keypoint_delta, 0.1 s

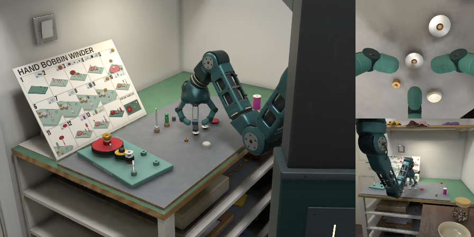R 47 626 1342, 0 100 0, 83 0 -56, 42, tips 0 -29 136, 25 15 136, -25 15 136. Base. Camera 664, -1 40 91, 100 2 0

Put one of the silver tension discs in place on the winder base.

R500502500495499504503499499t500500499i500500500m500500500 B500500500
